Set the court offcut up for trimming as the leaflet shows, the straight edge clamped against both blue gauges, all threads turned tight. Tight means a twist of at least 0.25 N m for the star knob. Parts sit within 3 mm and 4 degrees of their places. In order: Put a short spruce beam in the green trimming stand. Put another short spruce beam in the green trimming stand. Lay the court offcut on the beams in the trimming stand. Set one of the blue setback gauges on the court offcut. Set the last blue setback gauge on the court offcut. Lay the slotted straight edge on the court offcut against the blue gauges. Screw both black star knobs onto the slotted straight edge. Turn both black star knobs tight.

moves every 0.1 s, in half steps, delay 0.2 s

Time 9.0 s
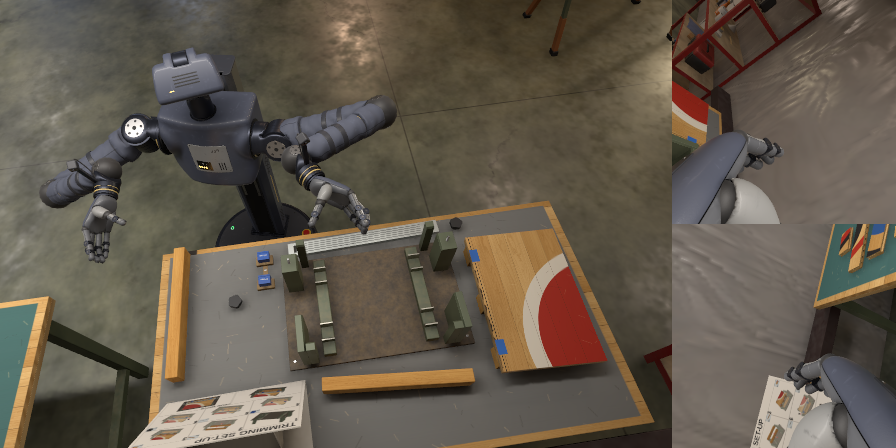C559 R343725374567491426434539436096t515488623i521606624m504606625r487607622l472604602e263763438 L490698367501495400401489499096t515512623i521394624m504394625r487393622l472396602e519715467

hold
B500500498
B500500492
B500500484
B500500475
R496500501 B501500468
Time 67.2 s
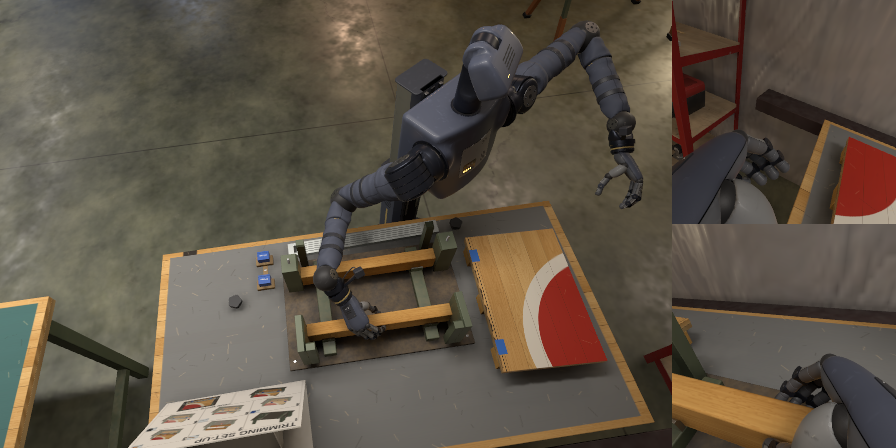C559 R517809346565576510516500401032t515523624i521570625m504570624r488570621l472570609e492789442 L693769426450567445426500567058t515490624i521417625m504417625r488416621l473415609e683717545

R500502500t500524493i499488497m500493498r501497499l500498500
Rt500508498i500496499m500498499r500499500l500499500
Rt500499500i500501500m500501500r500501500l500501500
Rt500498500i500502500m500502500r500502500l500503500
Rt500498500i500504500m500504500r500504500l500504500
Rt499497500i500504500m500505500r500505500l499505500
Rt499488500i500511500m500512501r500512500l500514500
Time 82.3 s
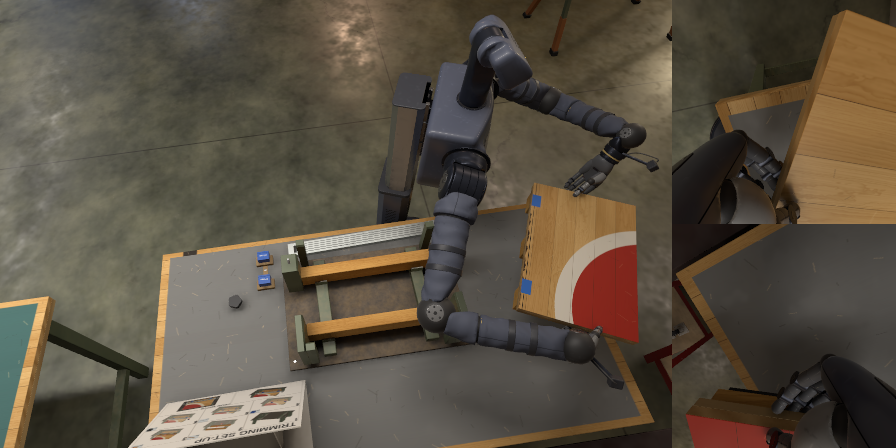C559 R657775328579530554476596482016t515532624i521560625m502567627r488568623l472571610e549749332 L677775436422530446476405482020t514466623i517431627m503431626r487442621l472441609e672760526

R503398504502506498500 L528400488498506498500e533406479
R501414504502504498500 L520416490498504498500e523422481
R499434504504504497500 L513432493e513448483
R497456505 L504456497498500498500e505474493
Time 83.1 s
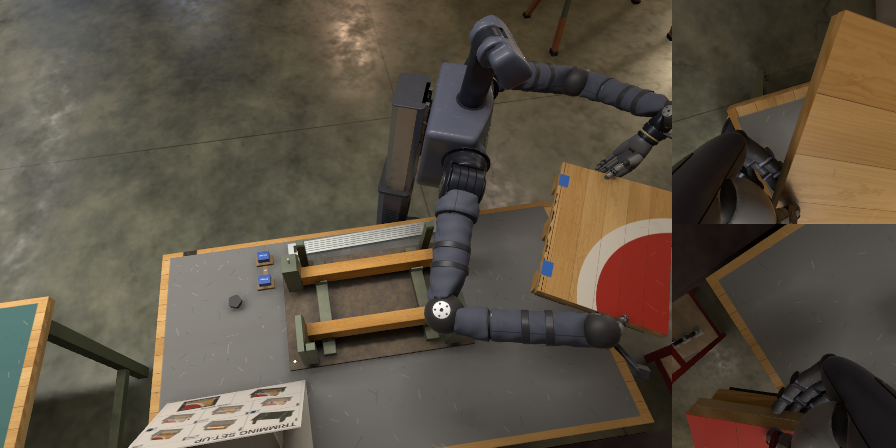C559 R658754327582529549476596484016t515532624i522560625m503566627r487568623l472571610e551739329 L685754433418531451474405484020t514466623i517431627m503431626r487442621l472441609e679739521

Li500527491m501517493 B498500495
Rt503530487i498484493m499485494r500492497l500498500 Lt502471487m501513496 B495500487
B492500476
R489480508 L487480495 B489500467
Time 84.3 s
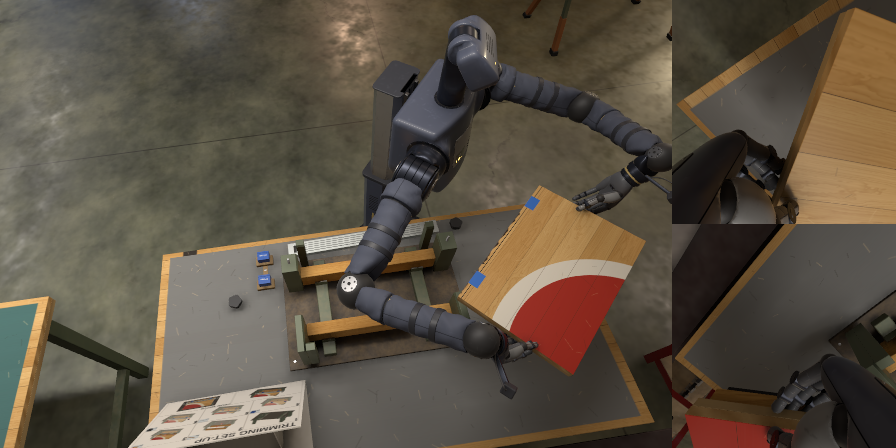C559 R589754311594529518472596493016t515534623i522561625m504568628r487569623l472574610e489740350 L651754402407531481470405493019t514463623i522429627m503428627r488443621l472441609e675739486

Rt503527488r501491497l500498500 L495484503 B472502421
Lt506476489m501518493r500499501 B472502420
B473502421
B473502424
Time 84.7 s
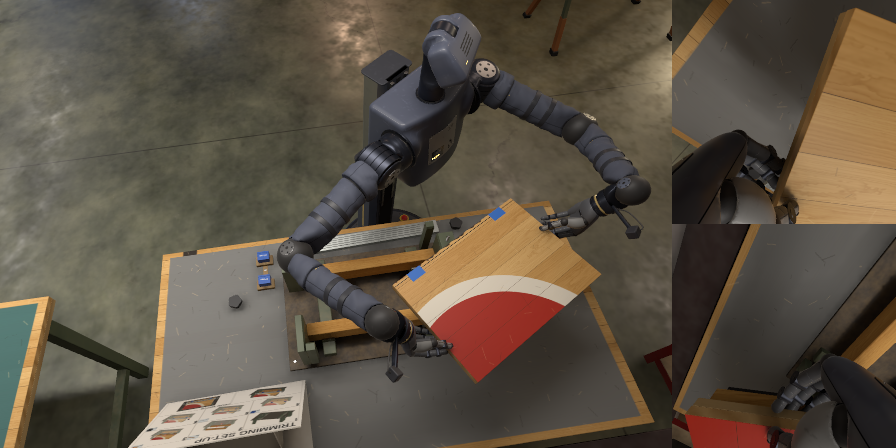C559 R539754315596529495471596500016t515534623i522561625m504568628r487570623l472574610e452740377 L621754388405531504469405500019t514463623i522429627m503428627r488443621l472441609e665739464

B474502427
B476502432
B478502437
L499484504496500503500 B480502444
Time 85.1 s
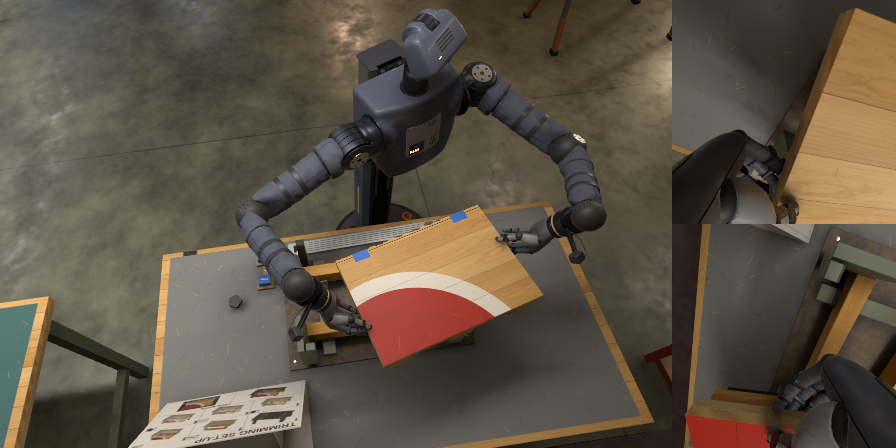C559 R495754329592529473472596507016t515534623i522561625m504568628r487570623l472575610e423740409 L591754382408531526470405507019t514463623i522429627m502428627r488443621l472441609e651739446

B483501452
R510482508 L501484504 B486501460
R511482506 B488501467
B491501474
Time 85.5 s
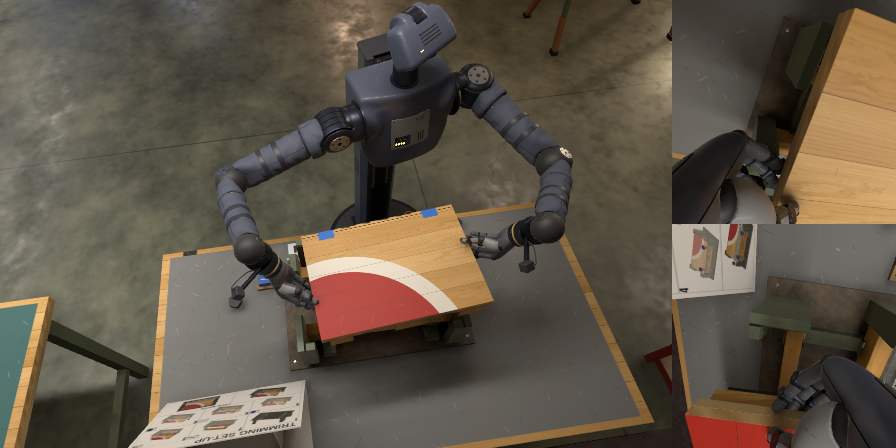C559 R467754344587528460474596511016t515534623i522561625m504568628r487570623l472575610e409740434 L570753382413531539472405512019t514463623i522429627m502428627r488443621l472441609e640739436

L499484504t507476489r499498501 B495501484
R509482504
hold
Rm501481492r500491497l499498500 L502486502t506476489i499528490m501517493r500501500
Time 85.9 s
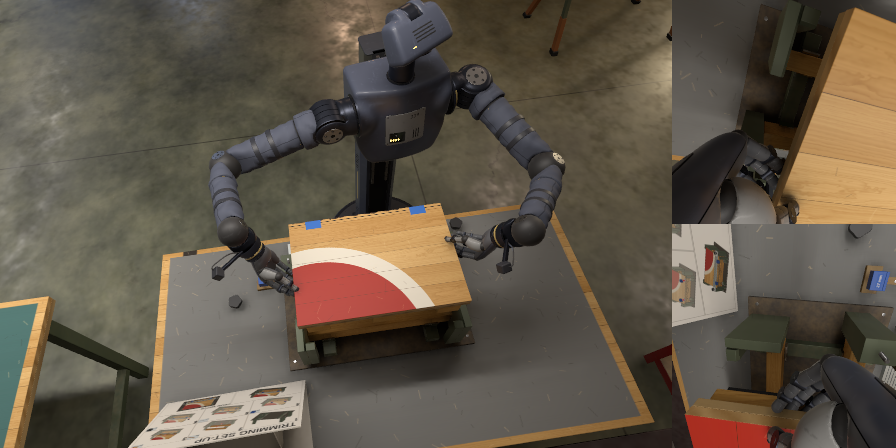C559 R459754351585529455474596512016t515534623i522561625m504568628r487570623l472575610e405740443 L564753383415531544472405513019t515463623i522429627m502429627r487442622l472441609e636739433

R507480507
R504480509500498498500 Li498527491
hold
hold
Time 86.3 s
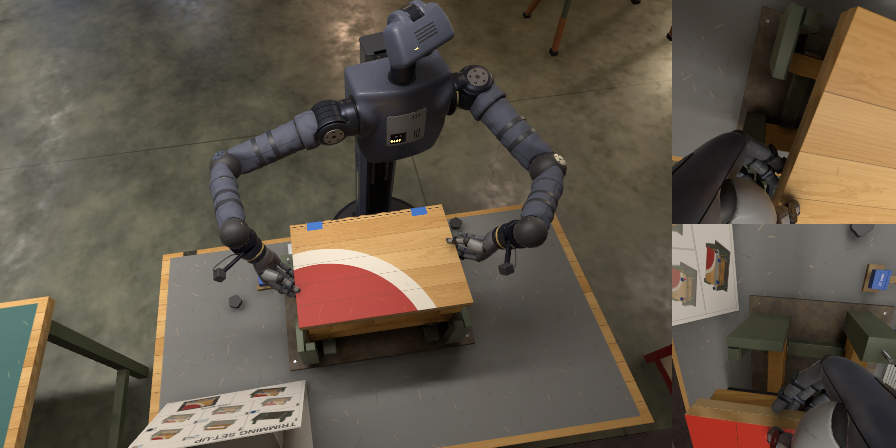C559 R459754350585529455474596512016t515534623i522561625m504568628r487570623l472575610e405739443 L565754382415531543472405513020t515463623i523429627m502428627r487443622l472441609e636739433

L497484505
hold
hold
R506500509 L497504507 B500500500
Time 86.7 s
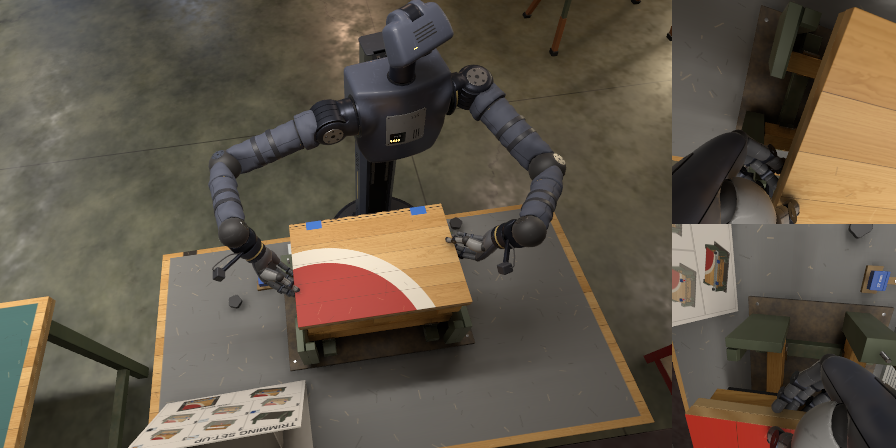C559 R459754350585529455474596513016t515534623i522561625m504568628r487570623l472575610e405739443 L564754382415531544473405513020t515463623i522429627m502428627r487443622l472441609e636739433

R508522511502498498500 L498524509498500502500
R508540511t503526489r501492497l500497500 L500540508
R510542508t504528487i498482493m500483493l501498500 L499544506
R508538509 L499542506500500502500
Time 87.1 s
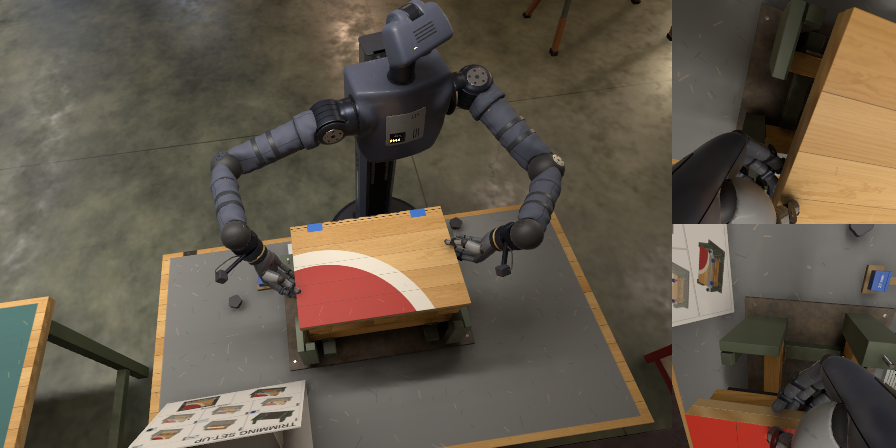C559 R460761351585530456473596513016t515534623i522561625m504568628r487570623l472575610e405743444 L565761383415530544473405513020t515463623i522429627m502428627r487443622l472441609e637743435

R506530507 L497532505t506477490i498528491m502518493r500499500
R506528507t504527488r501493498l500499500 L495530505t504474488i498529491m503515495r501500500
R506530507 L495532505
R505532505 L495534503
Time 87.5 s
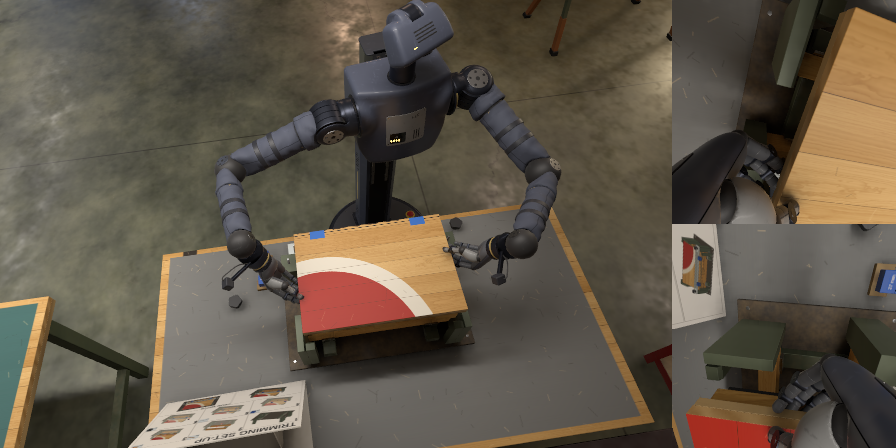C559 R460773351585530456473596513016t514534623i521562625m503568628r487570623l472575610e407749446 L565772383415530544473405512020t515463623i522429627m503428627r487442622l472441609e637749436

R505530505 L494532501496500503500
R505522505 L495522503
R505510505e500498498 L495510505
R505504505 L495506503
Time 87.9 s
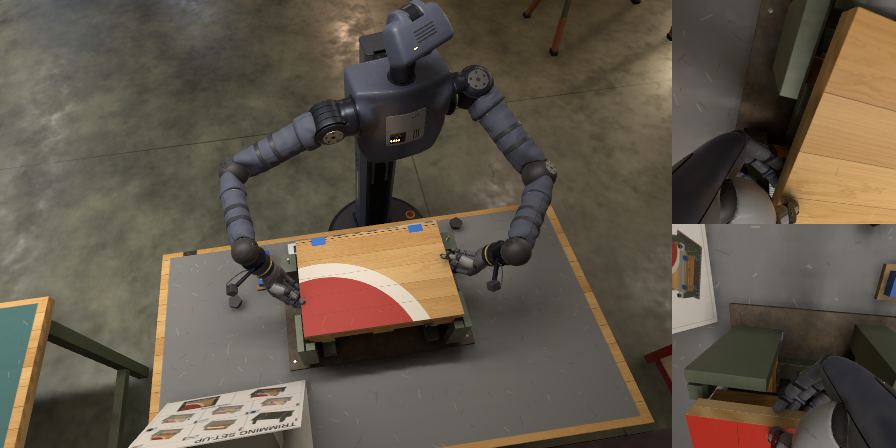C559 R460782351585530456474596513016t514534623i521562625m503569628r487571623l472576609e408753448 L565782383415530544473405512019t515462623i523429627m504428627r487441622l472441609e636753438

R505504505 L495506503
R505504505 L495506503
R505506505 L494506501
R505504505 L494504501
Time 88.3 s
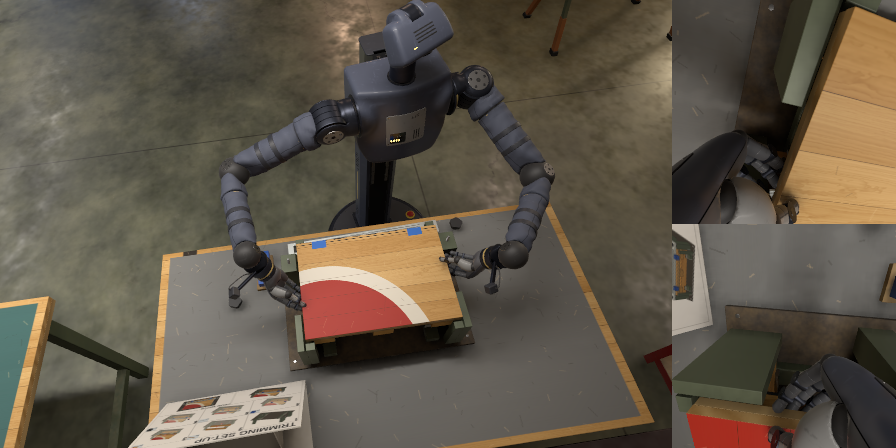C559 R460787351585530456473596513016t514534623i521562625m503569628r487571623l472576609e408754448 L565787383415530544473405512019t515462623i523429627m504428627r488442622l472441609e636755439

R505500505 L495500503
R505494505 L495494503
hold
hold
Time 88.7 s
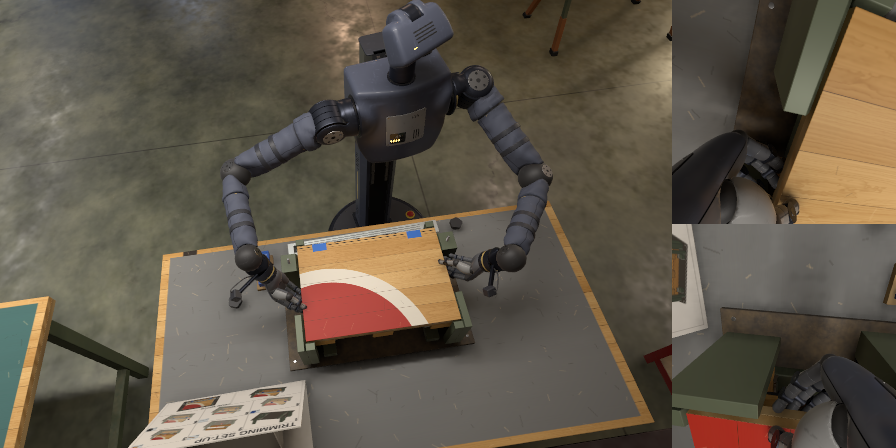C559 R460790351585529456474596513016t514534623i521562625m503569628r487571623l472575610e408755448 L565790383415530544473405512019t515463623i523429627m504428627r488442622l472441609e635757439

R507492505t502514495i500490497m501491497r500496499l500499500 L492492502t502487495i498515497m500508498
Rt500501500i500500501m500499500r500501500l500501500 Lt500499500i500500501m500501500
Rt500499500i500502500m500502500r500502500l500502500 Lt500501500i500498500m500498500r500498500l500498500
Rt500497500i499503500m500502500r500503500l500503500 Lt500503500i500498500m500497500r500497500l500497500
Rt500496500i499504499m500503499r500503500l500503500 Lt500504500i500498499m500497499r500496500l500495500
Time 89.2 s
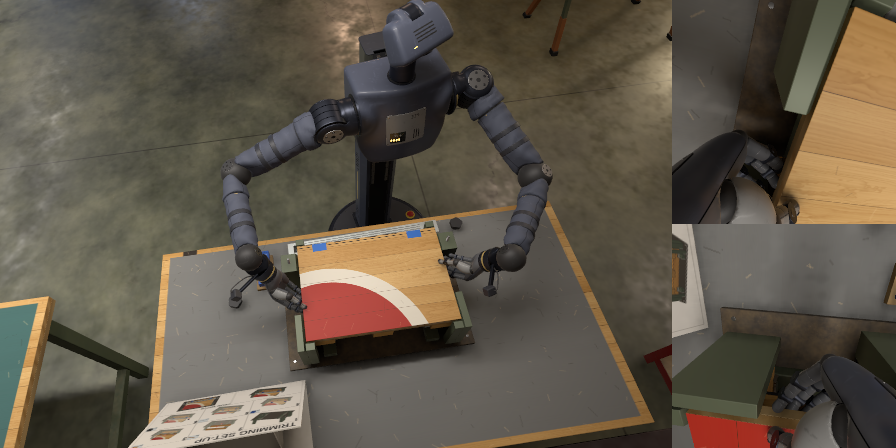C559 R460790351585529456474596513018t515533623i521563626m503570628r487572623l472576609e408755448 L565790384415530544473405512022t515464623i522426628m504427627r487442622l472441609e635757439

Rt500491500i499508499m500505498r500505499l500508500 Lt500511501i500496498m500494499r500489500l500491500
Rt500484501i499517499m500509497r500513498l499514498 Lt500518501i499491497m501489498r500481500l499483500
Ri499518500m501509497r500510499l499513498 L496498501t500517501i499493497r500480500l499484500
R502498500502500500500t500490501i499516500m501504499r500504499l500506499 Li499496498m500498499r501485499l500488500
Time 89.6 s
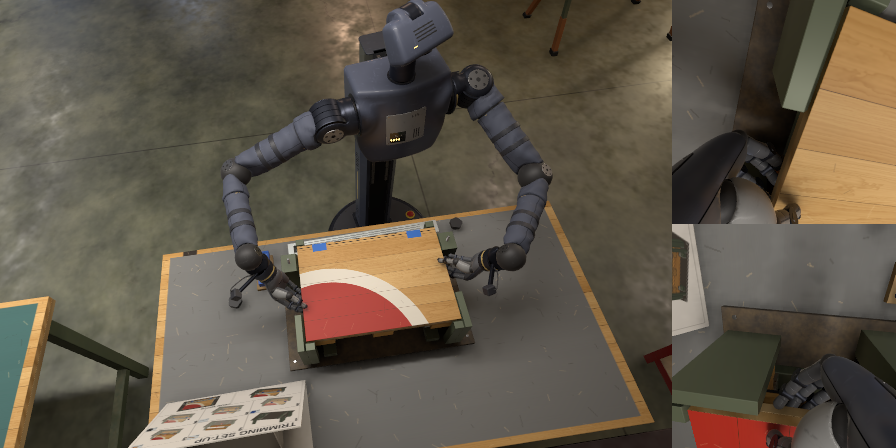C559 R461789351585529456474596513030t515527623i521568625m503576627r487577623l472584610e408755448 L565789384415530544473404513034t515471623i522422627m504421626r487435621l472433609e635756439

R500498498i500502500m500499500r500496500l501498501 Li499502500m500504500r501495500
Ri501496500r500495500l501494502 Li500504501m500507500r500501500
Rm500498500l500494501
Lt500501500
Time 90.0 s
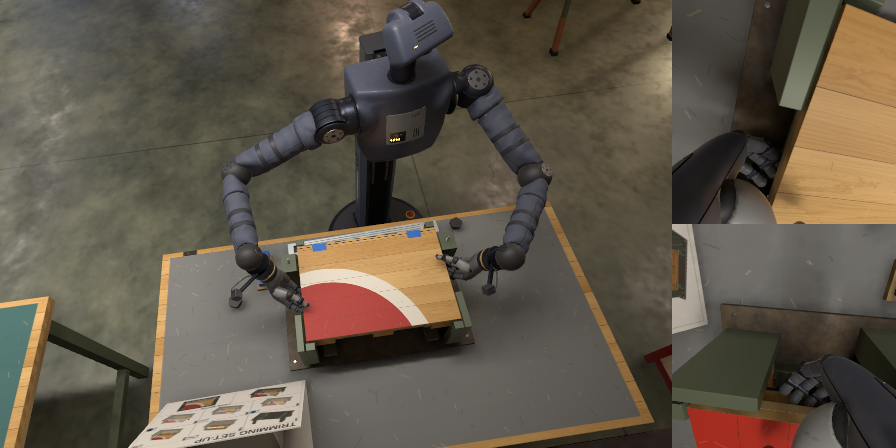C559 R461789351585529456475596514052t514515624i520584625m504581625r487582621l472591609e408755448 L564789384415529544474404513052t515485624i521418625m504417625r488418621l472418610e635757439

Rl499498500
Rl500498500
Rl500499500
R491498506 L507498496
R474498513 L522498489
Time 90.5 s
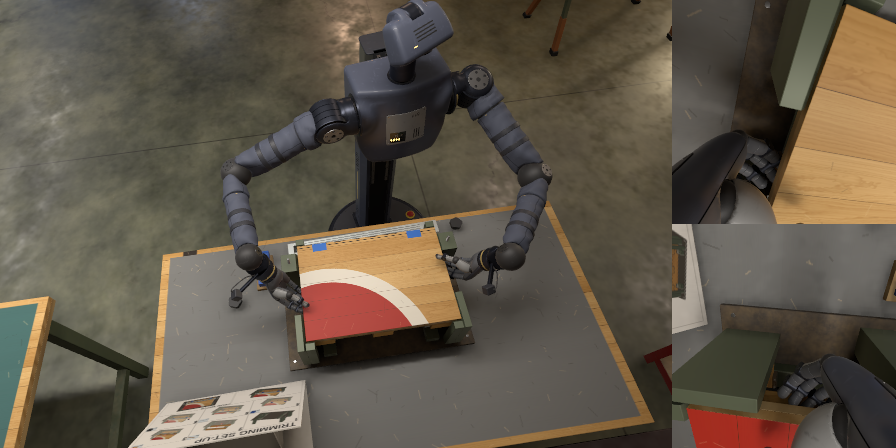C559 R461789351585529456475596513050t514515624i521580625m504580625r487580622l472586609e408755448 L564789384415529544474404513050t515486624i521420625m504421625r487420621l472418610e635757439

R461498520l500499500 L535498483
R454498524l500497500 L543498479
R457488521l500497500 L540486478
R471472510 L533466481
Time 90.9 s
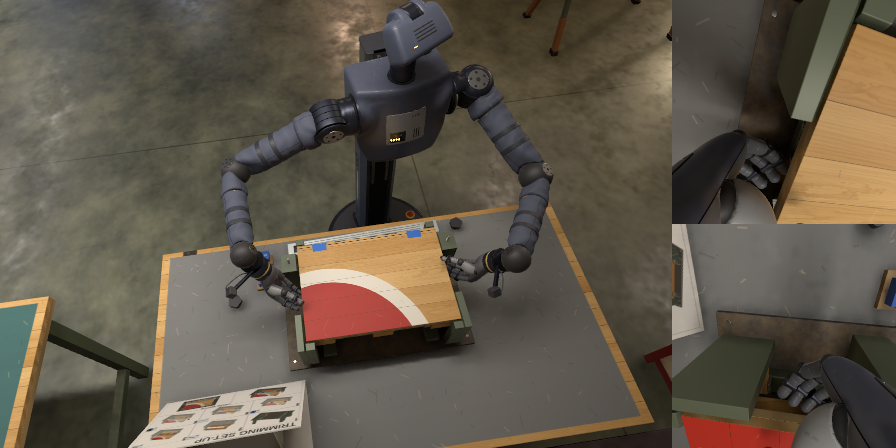C559 R455789355585529456474596514050t514515624i521580625m504579625r487580622l472585609e407756453 L570789381415529544474404513050t515486624i521421625m504421625r487420621l472418610e635755438

R486458503 L522450489e509468492
R497448505 L512440498e511466494
R502448508 L504446501
R499456506 L502464500
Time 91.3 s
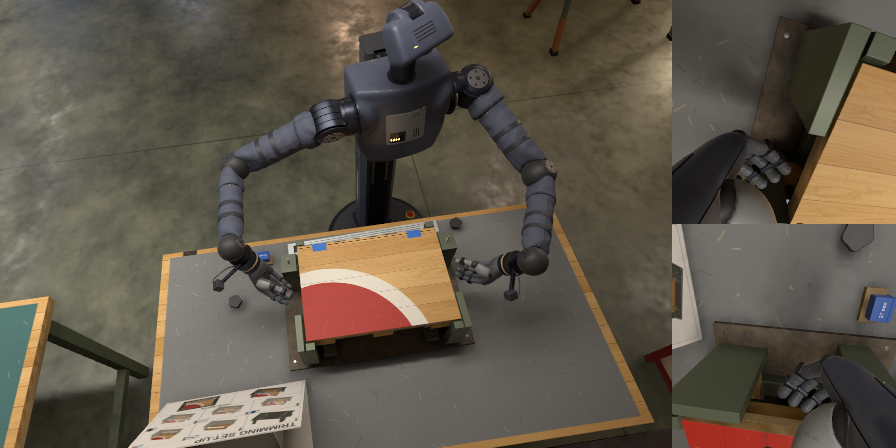C559 R449782357585529456474596514050t514515624i521580625m504579625r487580622l473582609e406754454 L576781378415530544474404513050t515486624i521421625m504421625r487420621l472418610e637749437

R496470503 L502482498
L500494498
hold
hold
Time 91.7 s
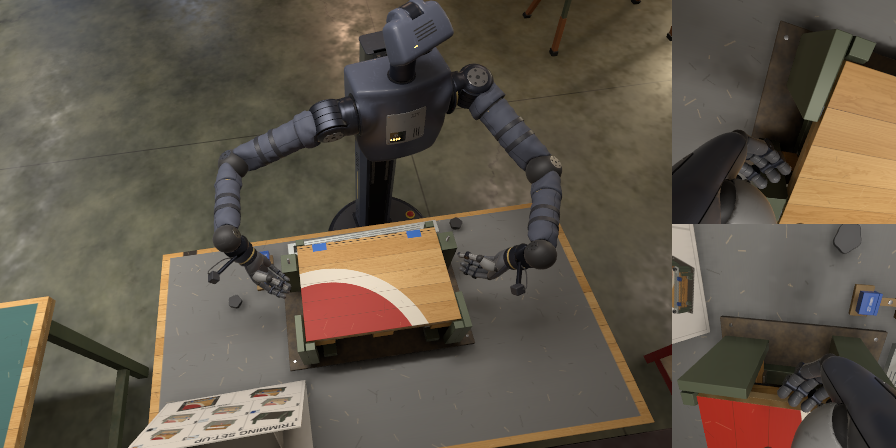C559 R449774358585529456474596514050t514515624i521580625m504579625r487580622l473582609e406753454 L577774377415530544474404513050t515486624i521421625m504421625r487420621l472418610e637747436

hold
Rt501499500i500501501
Rt500493501i500507502m500504501r500493498l500498500
Rt500484501i501513502m501513501r501474487l502483498
Rt500478499i502521499m502521500r502463468l506463483
Rt501480497i502519497m502522499r503468453l507460461
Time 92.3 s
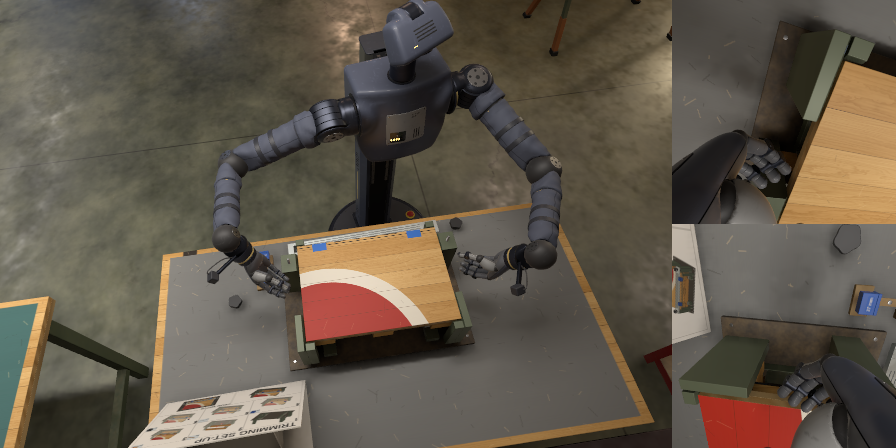C559 R449774358585529456475596514057t515511625i521585627m504581626r487576620l473581609e406753454 L577774377415529544474404513050t515486624i521421625m504421625r487420621l472418610e637747436

Rr501486461l503476457
Rt500494499r501497477l500493469
Rl500500489
Rm500501500r500500496l501500498
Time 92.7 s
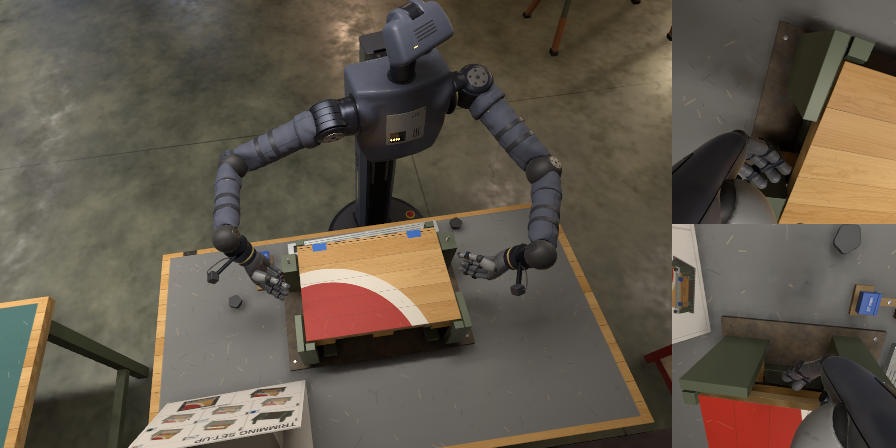C559 R449774358585529456475596514096t515489623i523605624m506605625r490540572l479538569e406753454 L577774377415529544474404513050t515486624i521421625m504421625r487420621l472418610e637747436

Rr500500498l501500498
Rl500501497
hold
R495502503495494503500t500508501i500487501m500492500 L503502505494500499500
R488506511487486507500t500511501i500484501m500488500 L507510515483500495500
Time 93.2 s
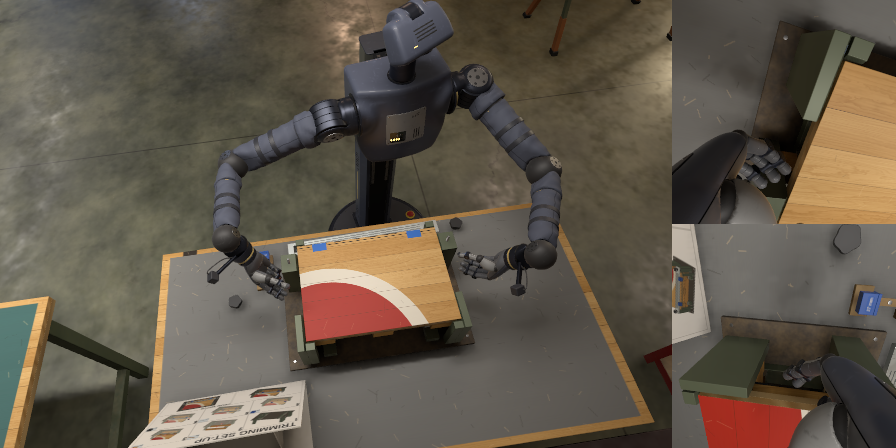C559 R449774358585529456475596514096t515488623i523606624m506606625r490540566l479539561e406753454 L577774377415529544474404513050t515486624i521421625m504421625r487420621l472418610e637747436

R483510518478478511500t500511501i500486501m500488500 L513514526472500493500
R478512523468472515500t500512500i500488500m500488500 L517514533466502495500
R473518526465468517500t500512500i500487500m500488500 L520510537464502495500
R473520526465466517500t500512500m500488500 L522508538464502493500
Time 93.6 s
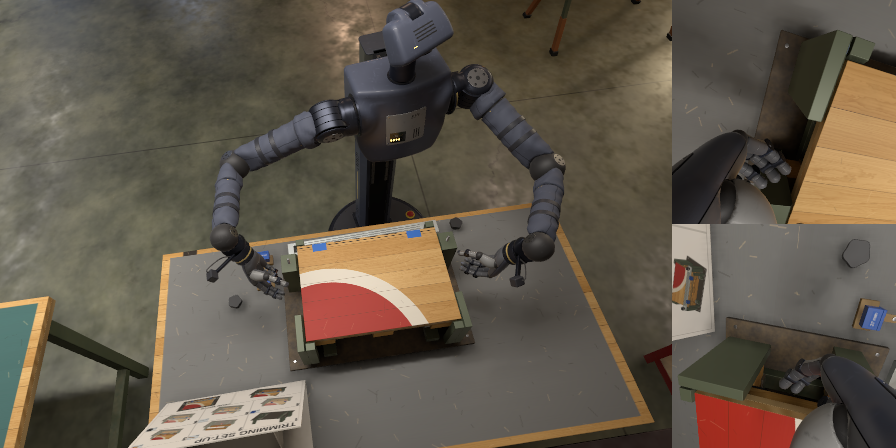C559 R446776360588529464468595498078t515499624i523590625m506594625r490540566l478539560e407758458 L579776381416539539470409528050t515486624i521421625m504421625r487420621l472418610e645750444

R474522524464466515500t500510500i500495500m500490500 L524504540464502493500
R474524524465466517500t500504500m500495500 L529498543466502493500
R473526526465466517500t500503500m500497500 L532492547466502493500
R473526526463466518500i500498500l501500499 L534486548466502493500
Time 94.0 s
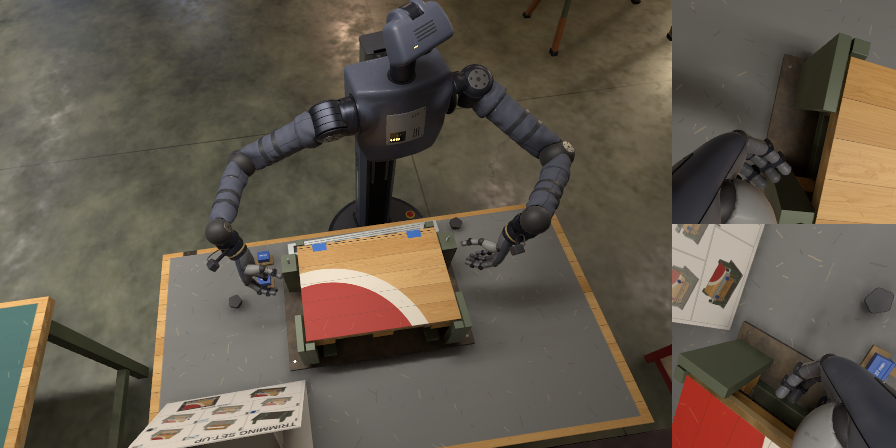C559 R440781366592532478462585464052t515513624i523579625m506580625r490540566l478539560e411765465 L584778389419552527466421552050t515486624i521421625m504421625r487420621l472418610e657751459

R476528523465466517500t501508499i500495499m500495499r500500498l501500498 L538482547466502495500
R480526520470470514500t500502500i500499500m500499500r500500499l501500500 L538478547469502496500
R480528520470472514500i500502500r500500501 L542474547471502496500
R476532523466468515500t500497500r500500501 L546472546472502493500
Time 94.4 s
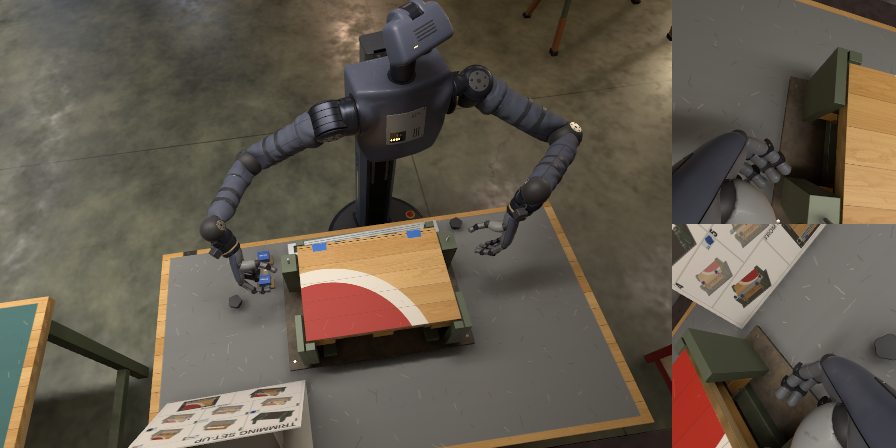C559 R434787372591540492465566434044t515517624i523576625m506577625r490540565l479539559e414771470 L592776399423562513463440571050t515486624i521421625m504421625r487420621l472418610e666748478

R475536526465466517500t500498500 L551474543470502494500
R475538528465466517500 L559478537466502495500
R475540528465466517500 L565484530464502493500
R475542528463466518500 L569490521464502493500
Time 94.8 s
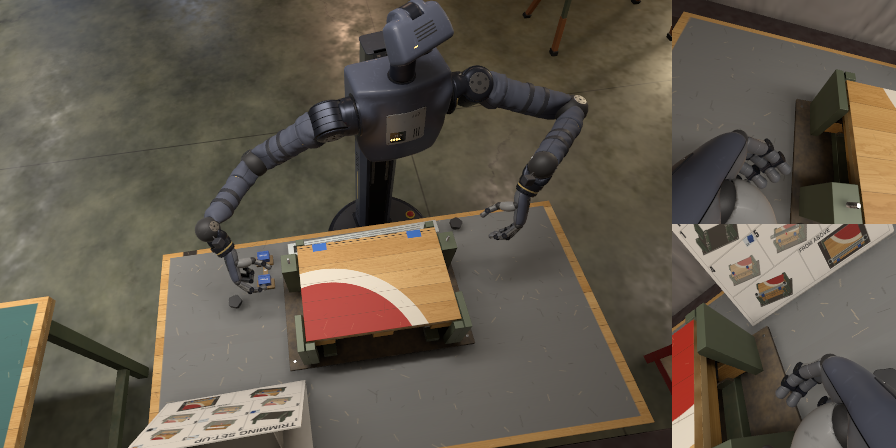C559 R429795378587550502477543413048t515515624i523579625m506578625r490540566l479539560e418775473 L603770408426567499462459583050t515486624i521421625m504421625r487420621l472418610e671738501

R477544525463466518500 L573496510466502495500
R477546525465466517500 L576504501466502495500
R478544523469470517500 L568506494471500496500
R484534520476476513500 L553508491479500496500
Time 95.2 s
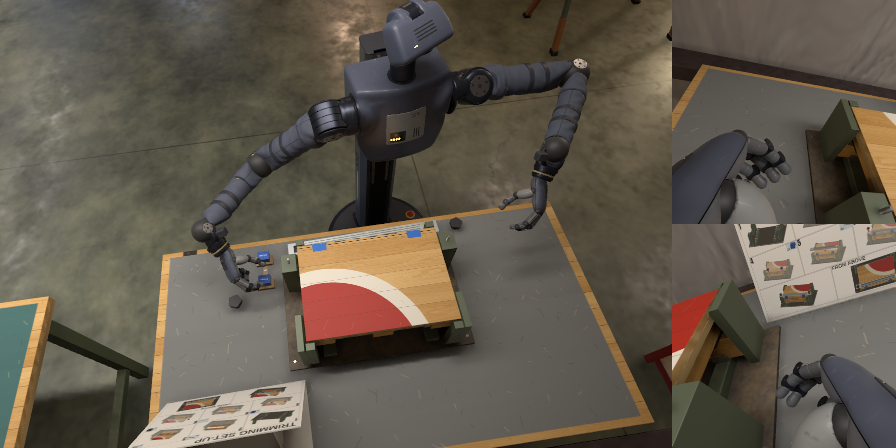C559 R423805384578562508498516401048t515515624i523579625m506578625r490540566l479539560e421779474 L618768412429568482462485591050t515486624i521421625m504421625r487420621l472418610e670723519

R490520512485484507500 L535506493487500496500
R497508505493492504500 L516504497494500499500
hold
R500500500 L500500500
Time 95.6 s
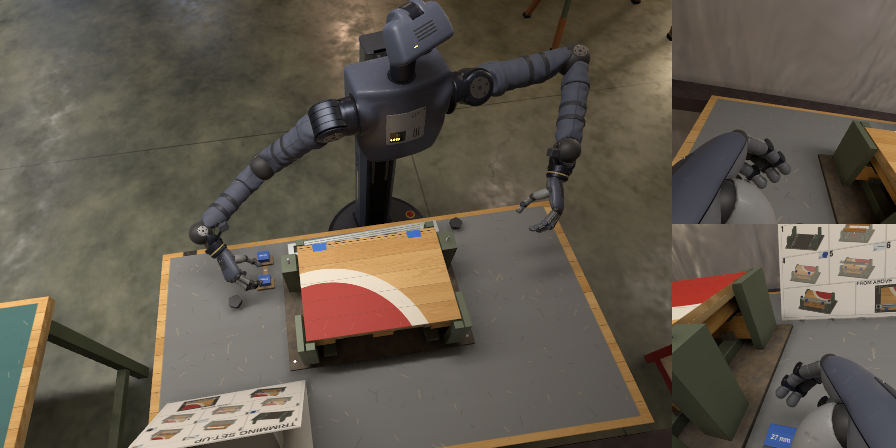C559 R419811387572569509513500401048t515515624i523579625m506578625r490540566l479539560e422780473 L628770410431567472462499593050t515486624i521421625m504421625r487420621l472418610e670720522

hold
R502510500
R506528499500498500500
R508540498
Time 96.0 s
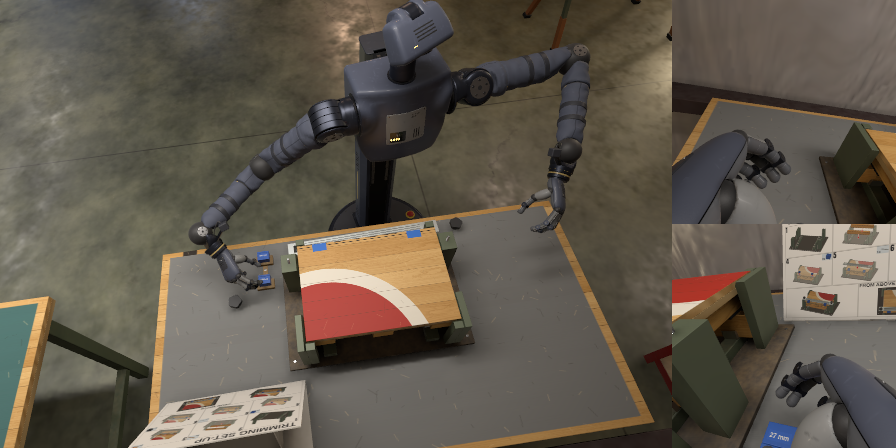C559 R419812387571570509513500401048t515515624i523579625m506578625r490540566l479539560e422781473 L629770410431567472462499593050t515486624i521421625m504421625r487420621l472418610e670720522

R508542500500498500500
R506538501t500509500i500492500m500492500
R506534501t500512500i500488500m500488500
R506524501t500512500i500488500m500488500
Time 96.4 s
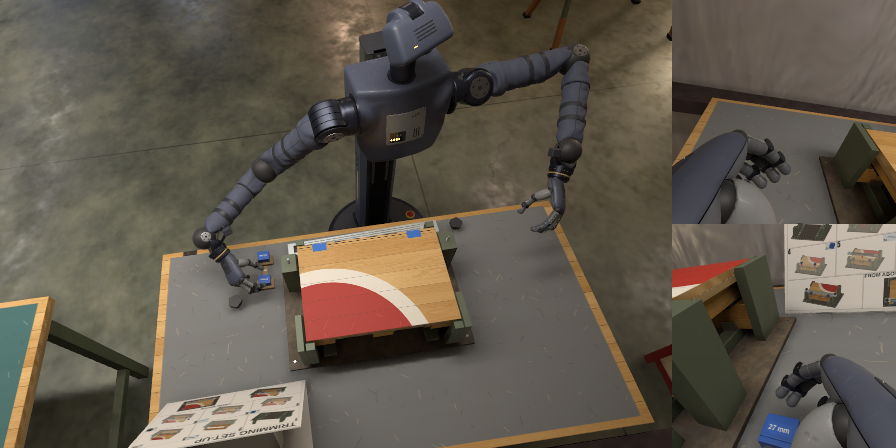C559 R421820387571569511515500401048t515515624i523579625m506578625r490540566l479539560e424783471 L629770410431567472462499593050t515486624i521421625m504421625r487420621l472418610e670720522

Rt500509500i500495500m500495500
Rt500504499m500497499
Rt501517495i499493498m500492496r500500498l500500498
Rt502529490i498486496m500486494r500500497
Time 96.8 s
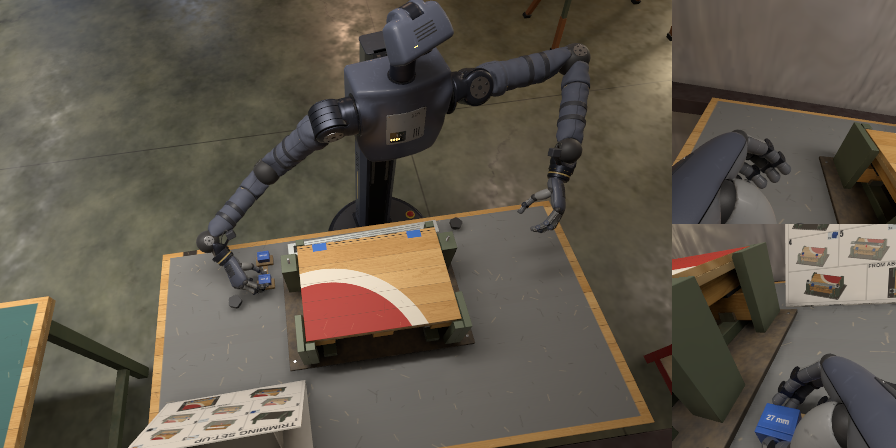C559 R422824387571569510515500401030t516524625i524569626m506568626r490540566l479539560e425784471 L629770410431567472462499593050t515486624i521421625m504421625r487420621l472418610e670720522

Rt503532488i498484495m499484493l500500497
Rt502533487i498483494m499483493r500500497
Ri498483495r500500497l501500497
Rt502532488m499482493r500500497
Rr500500497l501501498
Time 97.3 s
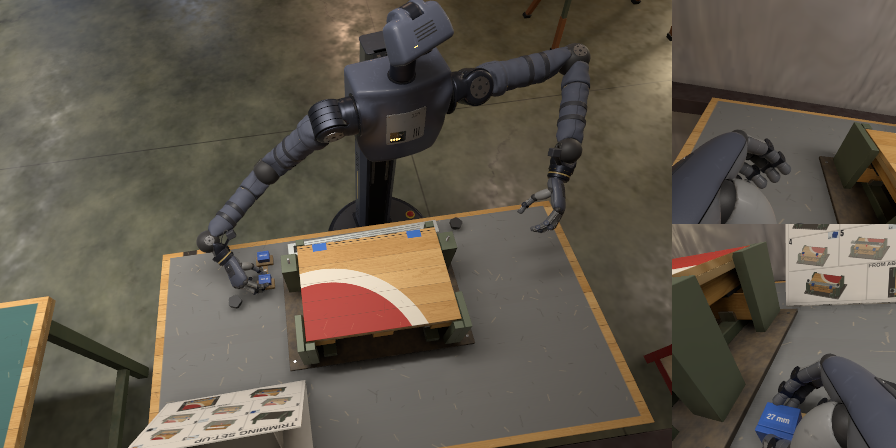C559 R422824388571569510515500401027t516526624i523568625m506568625r490540562l479539556e425784471 L629770410431567472462499593050t515486624i521421625m504421625r487420621l472418610e670720522

Rr500501497l500500498
R498496500t502531488m500483493l500500498
R498484500t502530489i499484495m500484494r500501497l500500498
R500468500t502529489l500501498e487488509
R500454500t502529490i499485496r500501498
